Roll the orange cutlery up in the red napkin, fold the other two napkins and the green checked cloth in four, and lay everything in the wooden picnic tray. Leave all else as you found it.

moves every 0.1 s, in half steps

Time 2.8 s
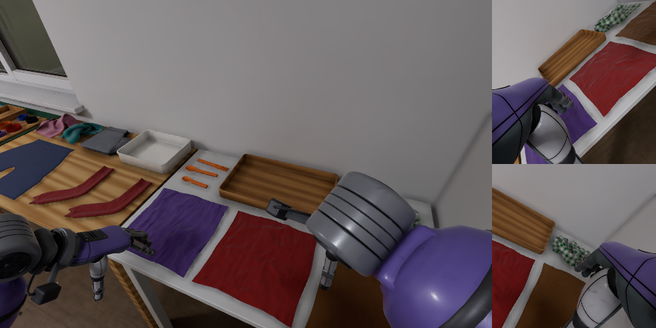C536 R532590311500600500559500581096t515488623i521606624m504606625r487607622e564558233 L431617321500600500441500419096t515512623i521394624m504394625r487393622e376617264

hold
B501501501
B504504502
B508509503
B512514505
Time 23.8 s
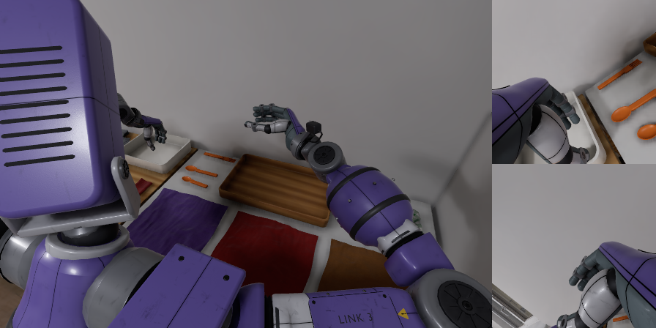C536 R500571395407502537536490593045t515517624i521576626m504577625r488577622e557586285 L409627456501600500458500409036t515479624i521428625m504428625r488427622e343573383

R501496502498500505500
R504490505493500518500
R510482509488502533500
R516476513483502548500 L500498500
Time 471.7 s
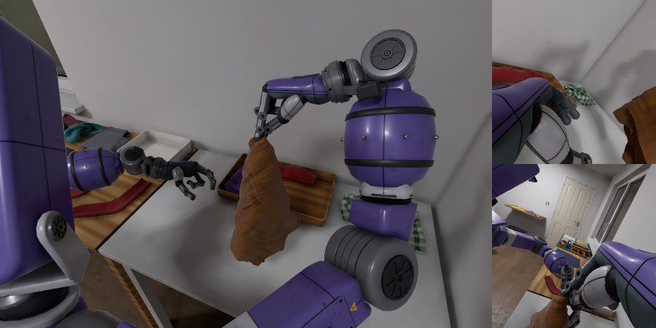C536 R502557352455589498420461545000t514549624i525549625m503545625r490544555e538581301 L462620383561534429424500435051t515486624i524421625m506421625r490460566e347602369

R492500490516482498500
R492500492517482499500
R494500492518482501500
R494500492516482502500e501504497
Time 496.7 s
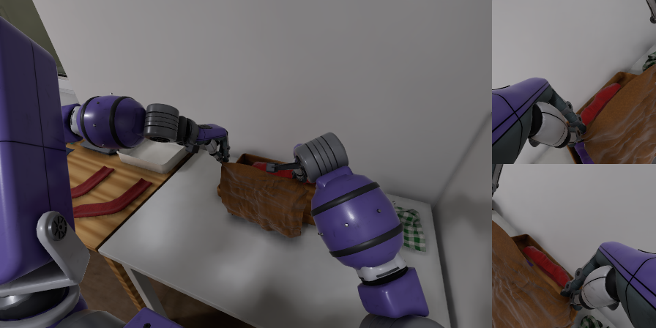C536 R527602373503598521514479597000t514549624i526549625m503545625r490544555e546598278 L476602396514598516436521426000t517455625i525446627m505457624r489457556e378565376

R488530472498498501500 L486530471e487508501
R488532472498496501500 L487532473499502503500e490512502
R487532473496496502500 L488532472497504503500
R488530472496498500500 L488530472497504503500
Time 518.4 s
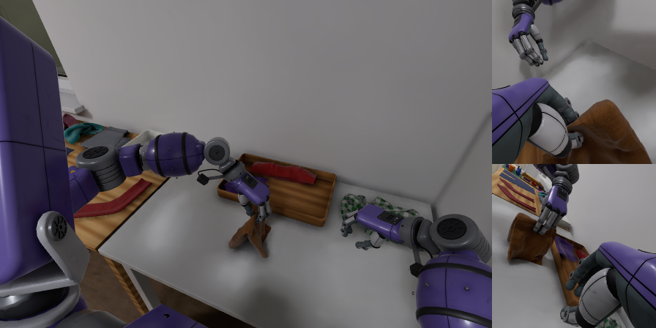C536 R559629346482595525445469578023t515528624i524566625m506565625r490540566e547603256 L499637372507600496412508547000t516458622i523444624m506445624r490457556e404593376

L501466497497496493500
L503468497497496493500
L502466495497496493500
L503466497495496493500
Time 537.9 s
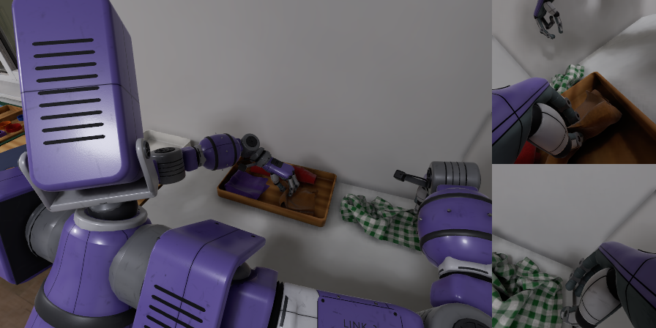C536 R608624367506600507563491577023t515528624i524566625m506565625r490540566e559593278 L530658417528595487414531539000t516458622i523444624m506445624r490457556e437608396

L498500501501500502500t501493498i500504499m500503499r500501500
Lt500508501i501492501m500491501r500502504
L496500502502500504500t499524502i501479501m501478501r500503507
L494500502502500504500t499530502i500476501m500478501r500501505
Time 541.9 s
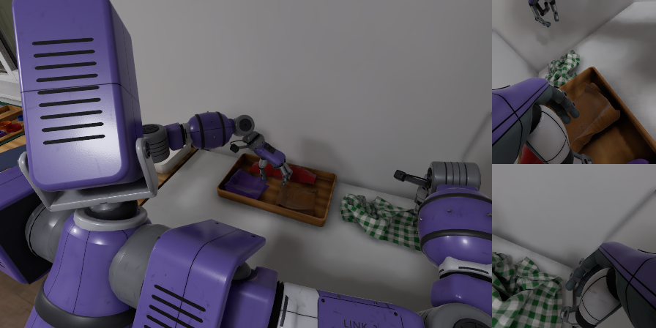C536 R608624367506600507563491577023t515528624i524566625m506565625r490540566e559593278 L517645422509600497407509537055t515488624i524418625m506418625r490460566e426594405

L478466499500486500500e457468520
L474462496499482498500e446466521
L466464492498478496500e439462521
L462462492498474496500e436458518
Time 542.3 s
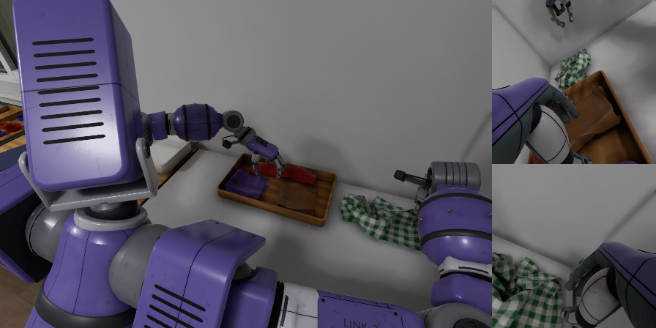C536 R608624367506600507563491577023t515528624i524566625m506565625r490540566e559593278 L511637421510599498403510523055t515488624i524418625m506418625r490460566e414586410

L462462492499474498500
L462462492499474498500
L464462491498474496500
L466464491498474496500
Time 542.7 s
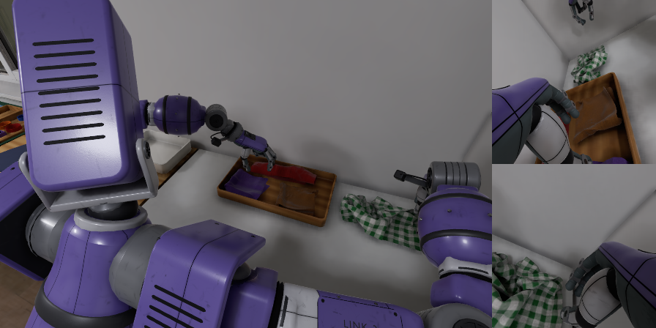C536 R608624367506600507563491577023t515528624i524566625m506565625r490540566e559593278 L503629419513599500401513503055t515488624i524418625m506418625r490460566e401576411

L470470491499478498500
L475476493497484499500
L483484496497490499500
R500500500 L489490500500492500500
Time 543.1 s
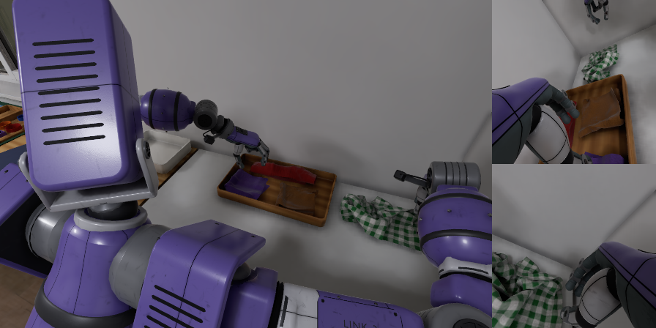C536 R608624367506600507563491577023t515528624i524566625m506565625r490540566e559593278 L498624418514599501401514492055t515488624i524418625m506418625r490460566e394569410

L496496500
hold
hold
L500500500
Rt500497500i500503500m500503500 Lt500496500i500503500m500503500
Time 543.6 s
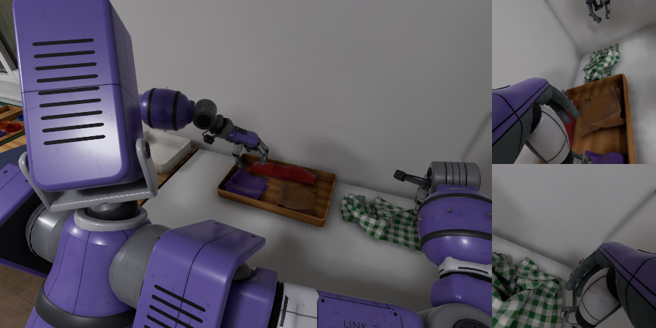C536 R608624367506600507563491577023t515528624i524566625m506565625r490540566e559593278 L498624418514599501401514491055t515488624i524418625m506418625r490460566e394568410

R502504499 L497500499498500501500t500494500i500505500m500505500
R504508500498500501500t500498500i500502500 L496498500496498500500t500494500i500505500m500505500e499492498
R507514501 L490496502491496499500t500496500i500505500m500505500e493494499
R510520502498498501500 L486494502487494501500t500496500i500502500m500502500e487504501
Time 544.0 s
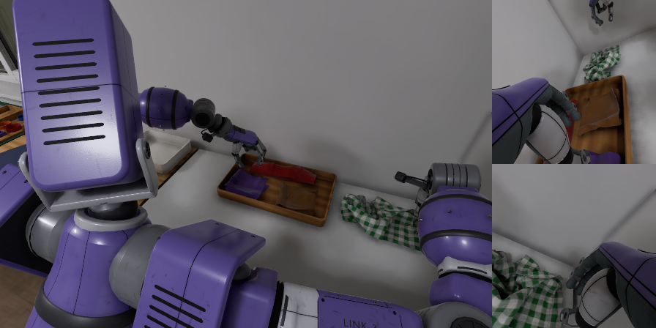C536 R609626367506600506563492577028t515525624i524568625m506568625r490540566e559594279 L496623418514599497402513488042t515482624i524425625m506425625r490460566e393568410

R513528501496496500500 L481494501483492501500t500499500i500502500m500502500
R516532502496496500500 L479494502478490500500t500497500i500503500m500502500
R519536503496496500500 L476492504476488499500t499500500i500501500m500501500
R519538503496496500500 L473492503476488499500t500501500
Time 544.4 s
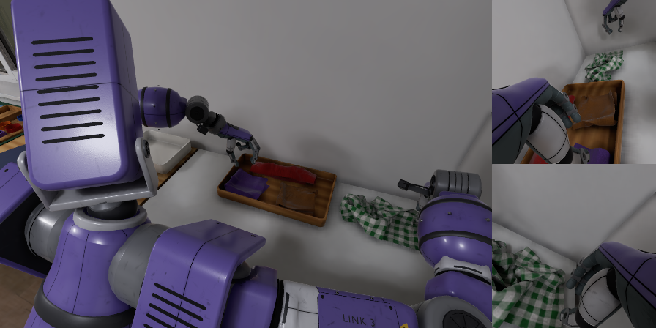C536 R612634367505600503560495579028t515525624i524568625m506568625r490540566e559596282 L491622418515597482403511478038t515480624i524427625m506426625r490460566e388570410

R517538504496494500500 L472492501478488499500t500501500i500499500m500499500
R519536503496494500500 L474492500477490497500
R519534503496496500500 L475492502477490497500
R516534502496496500500 L474494505477488497500
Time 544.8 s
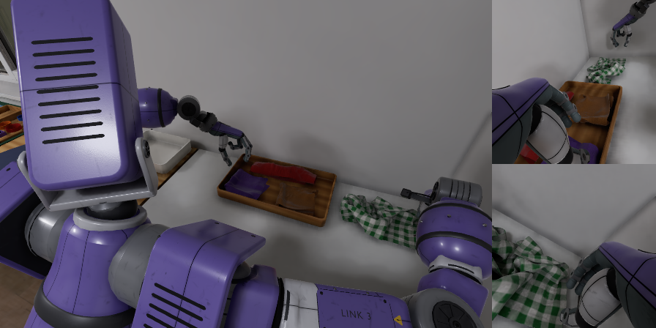C536 R616641368505600499557498582028t515525624i524568625m506568625r490540566e559600286 L486620418519593467405508469040t515481624i524426625m506426625r490460566e382573410

R513532501 L477492503479490496500
R512530502497498499500 L481494501481492495500
R510528502 L481494501483492496500
R507526501500498500500 L483494501483492496500
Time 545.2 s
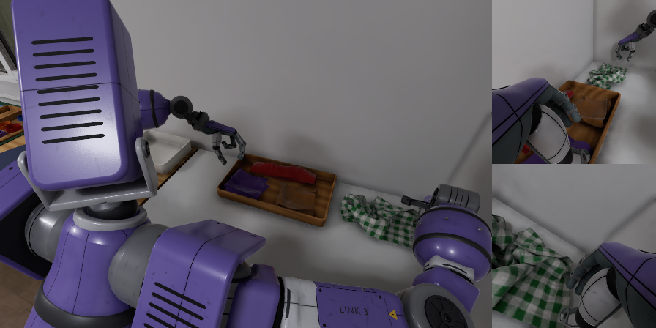C536 R619648368505600498556499583028t515525624i524568625m506568625r490540566e559603289 L482618418524587456408506461040t515481624i524426625m506426625r490460566e377576409

R508524499 L486496502484492494500
R508522499500498500500 L486496502484492494500e479506496
R507524501e501502508 L484496502485492495500
R505524502500498500500e501498508 L485494500485492495500
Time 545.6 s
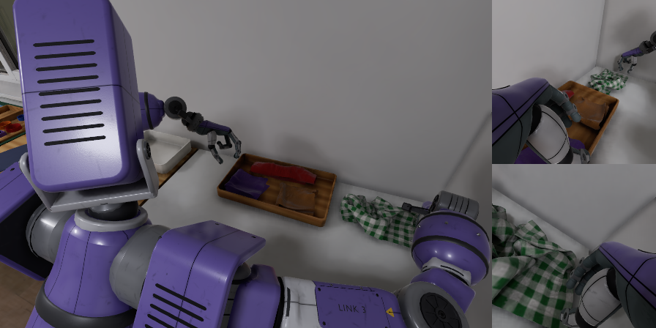C536 R620653368505600498555499583028t515525624i524568625m506568625r490540566e559604291 L479617418530580448411505455040t515481624i524426625m506426625r490460566e372578408

R507522501e500504511 L486494502484492494500
R506524500 L486498502484494494500
R506518500500498500500 L487498501487496495500
R504514500 L491498499490496496500
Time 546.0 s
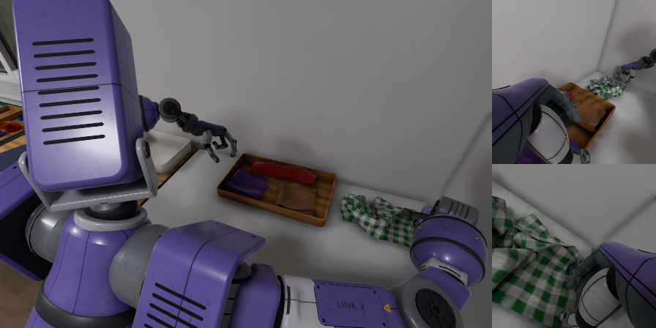C536 R622657368505600498554499584028t515525624i524568625m506568625r490540566e558606292 L476616418536573442413504451040t515481624i524426625m506425625r490460566e368580407

R503510501 L496498500494496496500
R502506499 L496500500
R502504499 L497500499497500499500
L500500500498500501500
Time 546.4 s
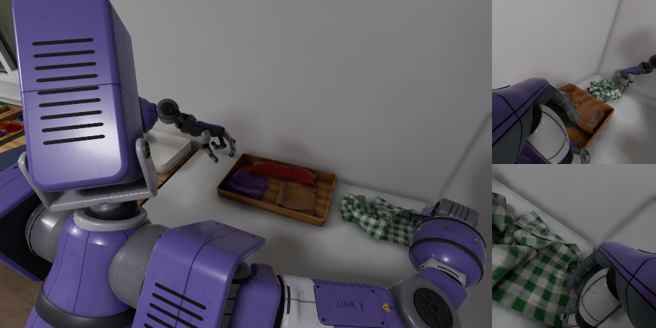C536 R622659368505600498554499584028t515525624i524568625m506568625r490540566e558606293 L475616418538570440414504450040t515481624i524426625m506425625r490460566e367581407

hold
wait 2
R500502500
R500506500
R500508500
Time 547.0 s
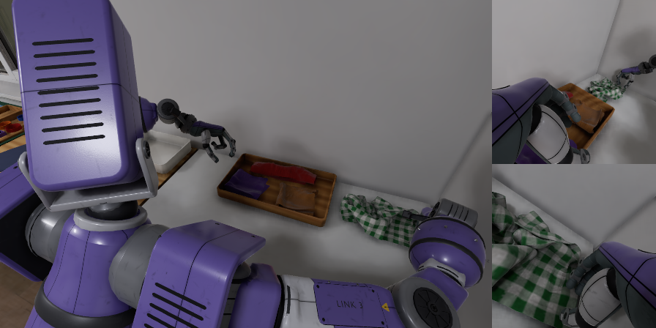C536 R622659368505600498554499584028t515525624i524568625m506568625r490540566e558607293 L475616418538571440414503449040t515481624i524426625m506425625r490460566e367581407

R500510500501500502500
R500512500
R502510499
R502508499501500502500
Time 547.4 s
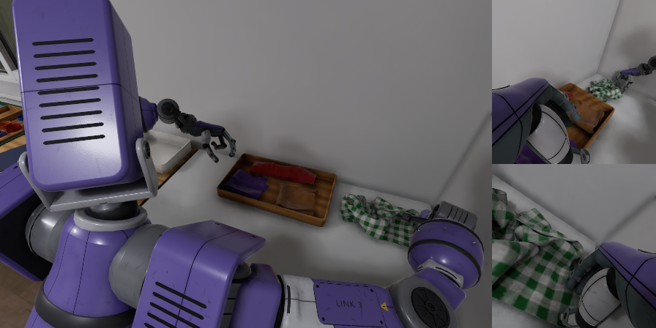C536 R622661368504600498554499584028t515525624i524568625m506568625r490540566e558607294 L475616418538571440414503449040t515481624i524426625m506425625r490460566e367581407

R500506500
R500504500
hold
R500502500
hold
